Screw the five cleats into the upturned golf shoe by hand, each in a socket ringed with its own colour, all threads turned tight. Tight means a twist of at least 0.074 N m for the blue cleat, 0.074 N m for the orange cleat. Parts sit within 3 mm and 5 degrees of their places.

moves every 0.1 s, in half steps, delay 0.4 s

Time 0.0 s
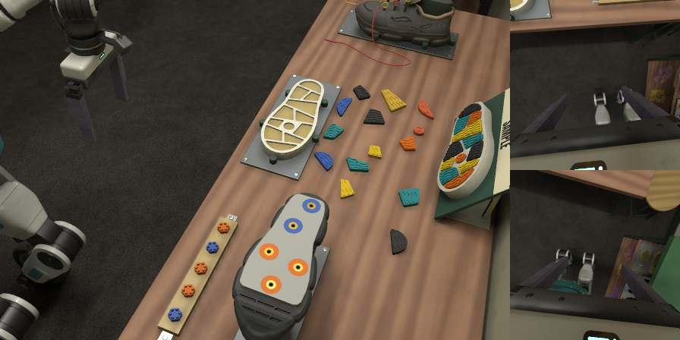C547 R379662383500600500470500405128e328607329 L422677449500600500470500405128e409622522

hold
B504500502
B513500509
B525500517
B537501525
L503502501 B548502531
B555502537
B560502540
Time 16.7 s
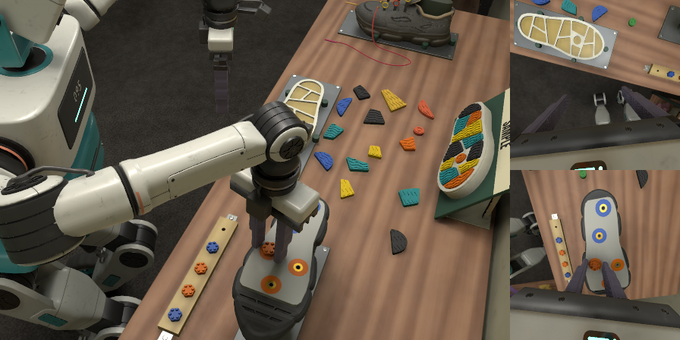C547 R505675366500600500581500441035e438611333 L482677473500600500501500400128e448622539

R500500500500384500500
R500500500500384500500e501512494
R500500500500382500500
R500498500500382500500
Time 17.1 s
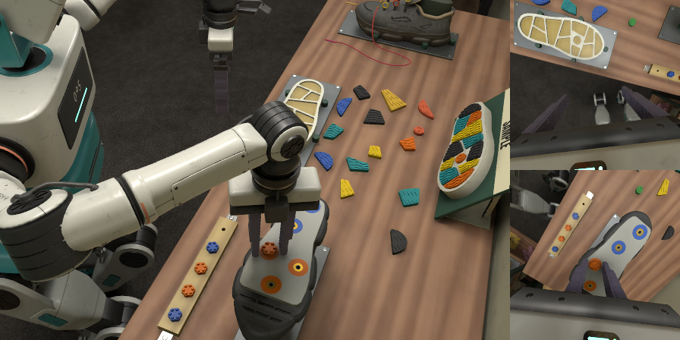C547 R505675366500600500600500509035e440615331 L482677473500600500501500400128e448622539

R500500500500384500500
R500500500500384500500e502510496
R500502500500384500500
R500500500500384500500
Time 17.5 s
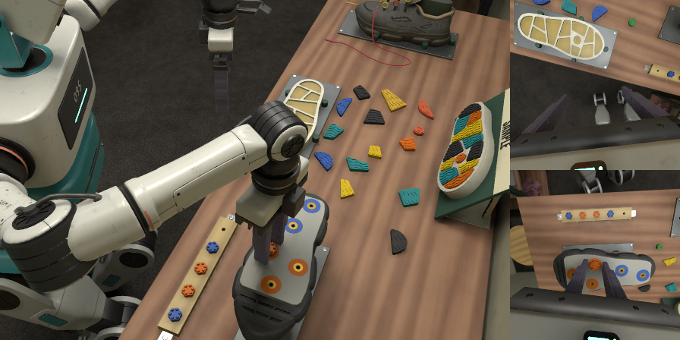C547 R505675366500600500545500589035e441618330 L482677473500600500501500400128e448622539

R500500500501384502500
R500500500500384500500e503508498
R500500500500384500500
R500500500500382500500
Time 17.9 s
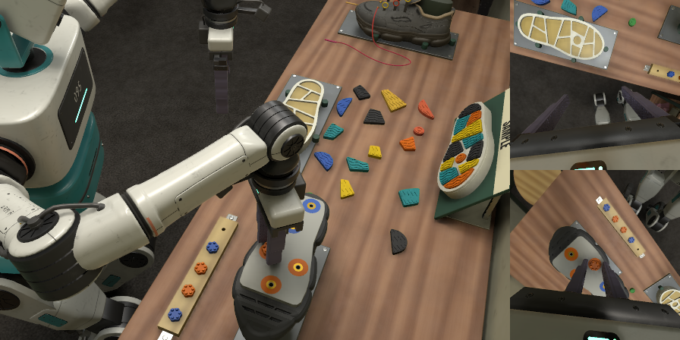C547 R505675366500600500459500591035e442621329 L482677473500600500501500400128e448622539

R500502500500382500500
R500500500500384500500e503506498
R500500500500384500500
R500500500500384500500
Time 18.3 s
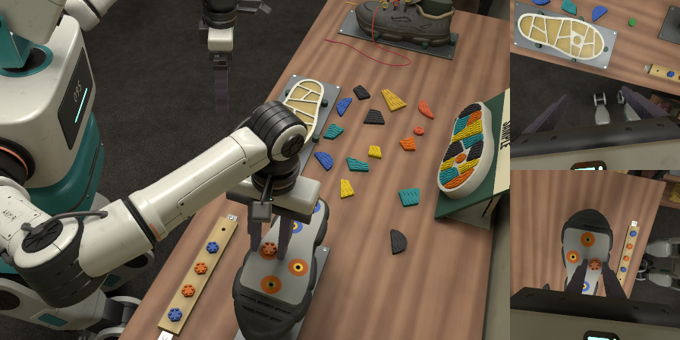C547 R505675366500600500403500526035e443624328 L482677473500600500501500400128e448622539

R500502500498384501500
R500500500498384501500e504506502
R500500500500382500500
R500498500500382500500
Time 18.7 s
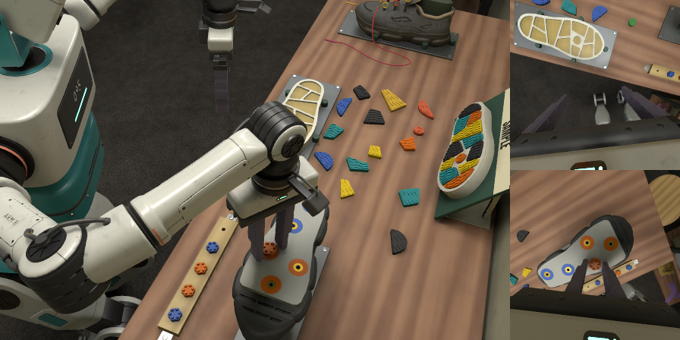C547 R505675366500600500419500441035e444626327 L482677473500600500501500400128e448622539

R500500500500392500481
R500500500500434500500
R500500500500478500500
R500500500
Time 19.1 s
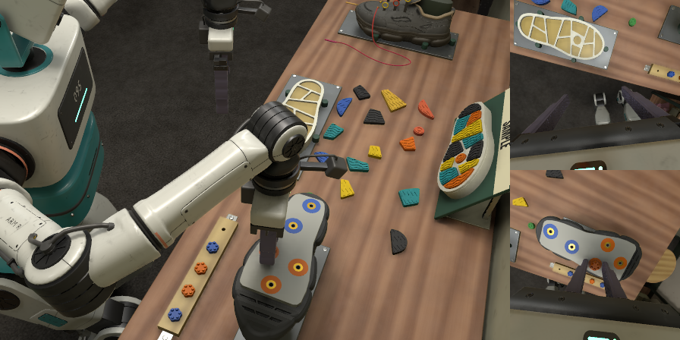C547 R505675366500600500484500401035e445629327 L482677473500600500501500400128e448622539

hold
hold
hold
hold
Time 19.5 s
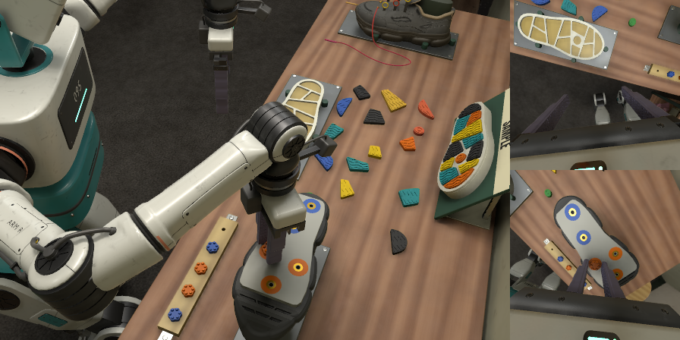C547 R505675366500600500536500407024e445630327 L482677473500600500501500400128e448622539

R500500500500548500500e497488502
R500500500500598500500
R500500500500614500500
R500500500500614500500
R500500500500616500500e497488502
R500500500500616500500
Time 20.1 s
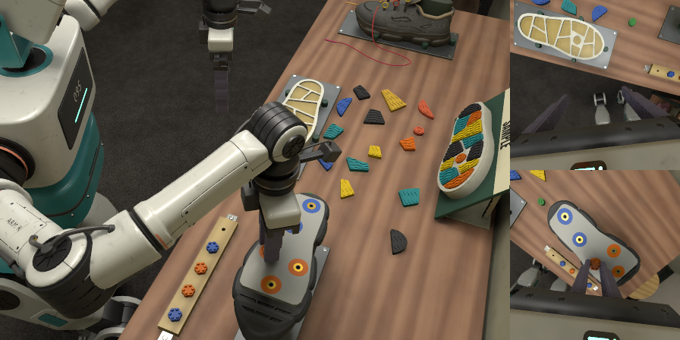C547 R505675366500600500511500401024e445629327 L482677473500600500501500400128e448622539

R500500500500616500500
R500500500500616500500
R500500500500616500500e494486501
R500500500500616500500
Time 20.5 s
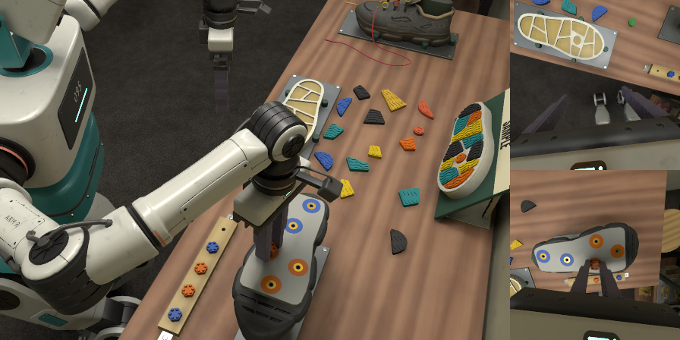C547 R505675366500600500430500429024e444627328 L482677473500600500501500400128e448622539

R499500498500616500500
R499500498500616500500
R499500498500616500500e495486503
R499500498500616500500
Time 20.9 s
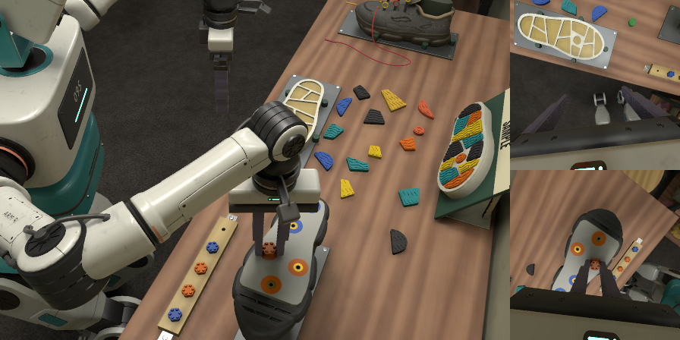C547 R505675366500600500400500498024e443625328 L482677473500600500501500400128e448622539

R500500500500616500500
R498500501500616500500
R498500501500616500500e493482504
R498500501500616500500
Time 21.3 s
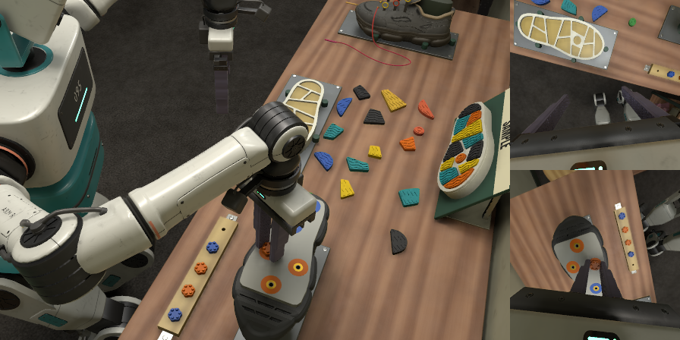C547 R505675366500600500444500583024e442623328 L482677473500600500501500400128e448622539

R498500501500616500500
R498500501500614500500
R498500501500614500500e493484507
R498500501500616500500
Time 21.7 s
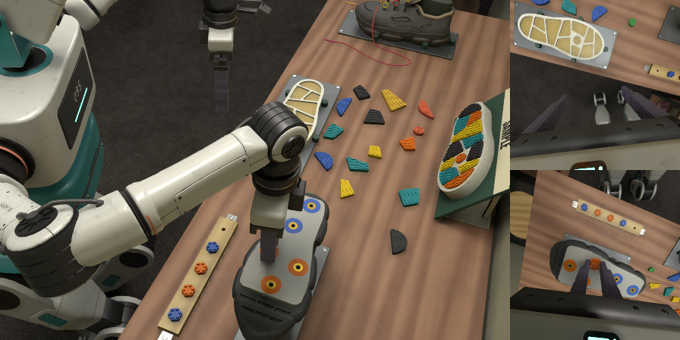C547 R505675366500600500529500596024e441620329 L482677473500600500501500400128e448622539

R498500501500616500500
R498500501500616500500
R498500501500614500500e494480509
R500500500500604500511
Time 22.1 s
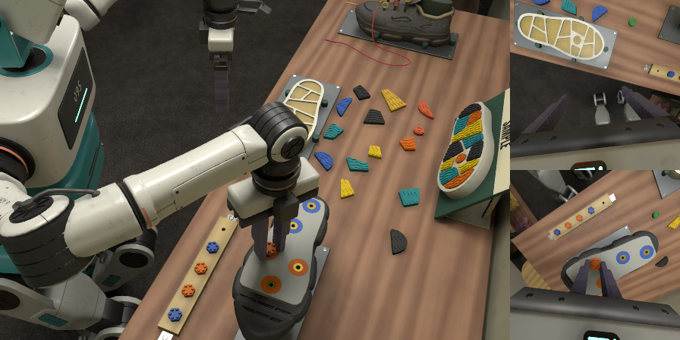C547 R505675366500600500587500549024e440617330 L482677473500600500501500400128e448622539

R500500500500566500500
R500500500500524500500
hold
R500500500500490500500
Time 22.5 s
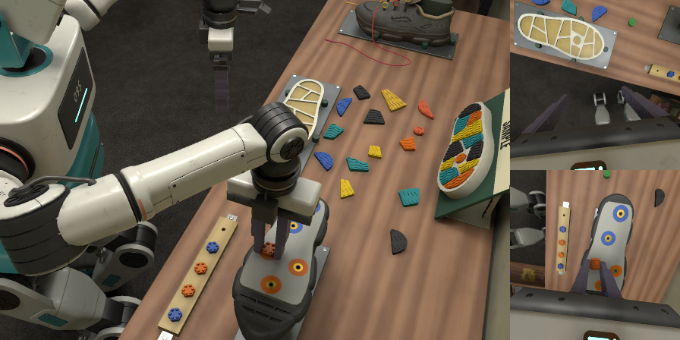C547 R505675366500600500593500463024e439613332 L482677473500600500501500400128e448622539

R500500500500450500500
R500500500500408500500
R500500500500390500500
R500500500499384498500e504510495
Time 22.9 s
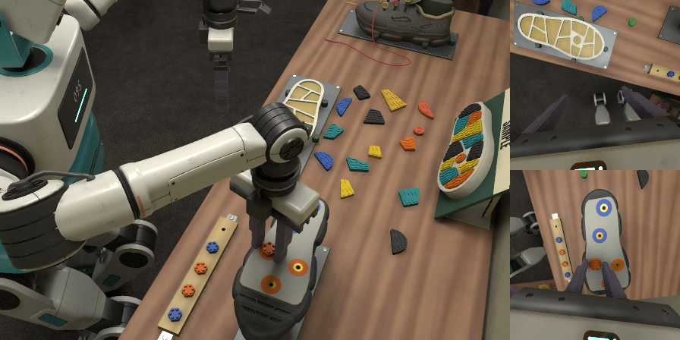C547 R505675366500600500579500438035e438612332 L482677473500600500501500400128e448622539

R500502500500384500500
R500500500500384500500
R502500499500384500500
R500500500500382500500
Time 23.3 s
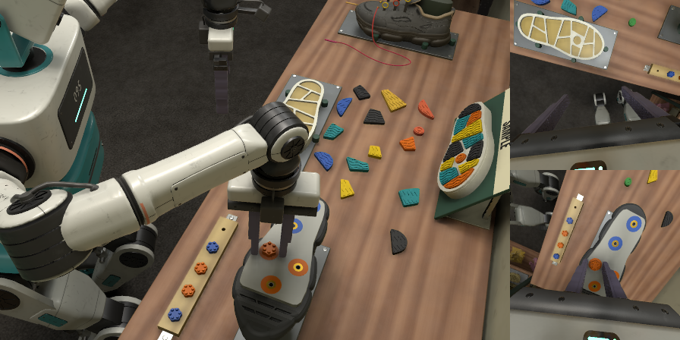C547 R505675366499600500600501491035e440615331 L482677473500600500501500400128e448622539

R500500500500382500500e504512495
R500500500500384500500
R500500500500384500500
R500502500500384500500
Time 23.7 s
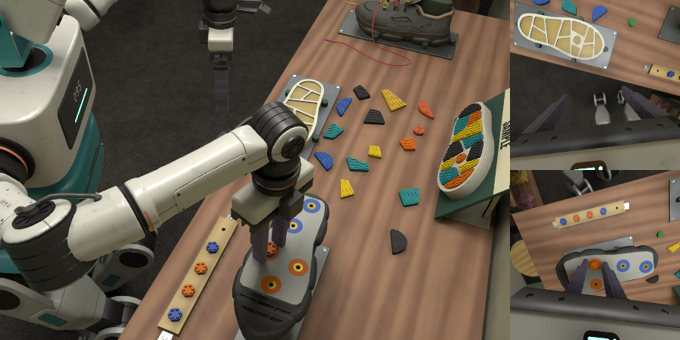C547 R505675366500600500561500579035e441618330 L482677473500600500501500400128e448622539

R500500500500384500500e503508498
R500500500500384500500
R500500500500384500500
R500502500501384502500
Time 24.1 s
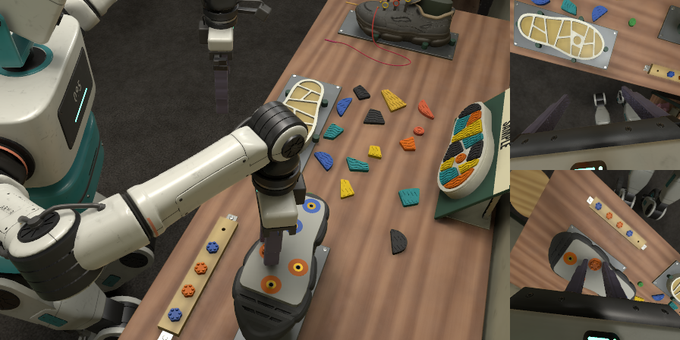C547 R505675366500600500477500597035e442621329 L482677473500600500501500400128e448622539

R500500500501382502500e506506501
R500500500500382500500
R500498500500384500500
R500500500500384500500
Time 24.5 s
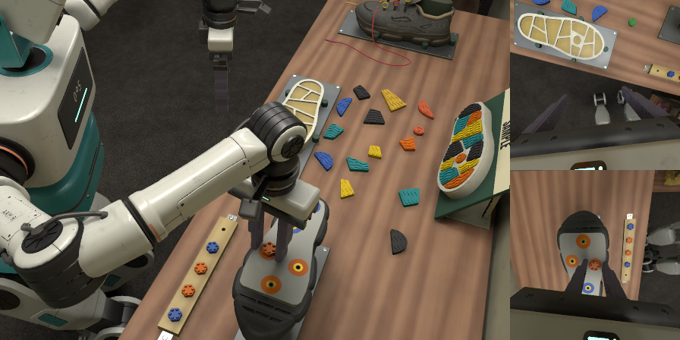C547 R505675366500600500415500553035e443624328 L482677473500600500501500400128e448622539

R500502500500384500500
R500500500500384500500e503504501
R500500500500384500500
R500500500500384500500
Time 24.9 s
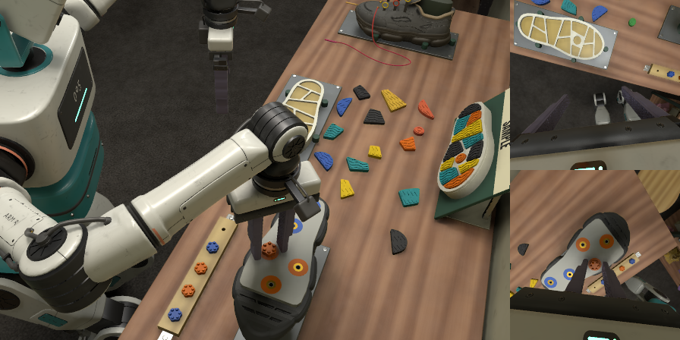C547 R505675366500600500410500457035e444626328 L482677473500600500501500400128e448622539

R500502500500384500500
R500500500500392500481
R500500500500432500500e501498502
R500500500500476500500
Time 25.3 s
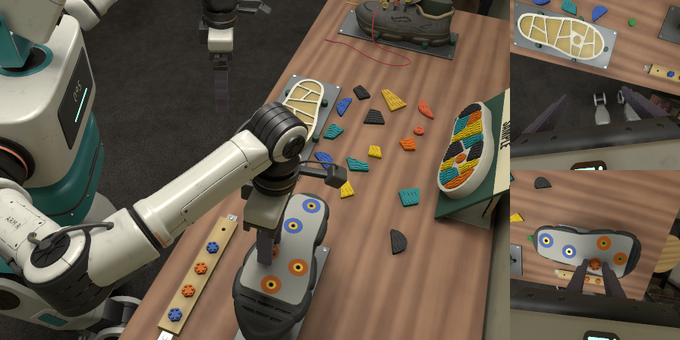C547 R505675366500600500477500403035e444628327 L482677473500600500501500400128e448622539

hold
hold
hold
R500498500500540500490
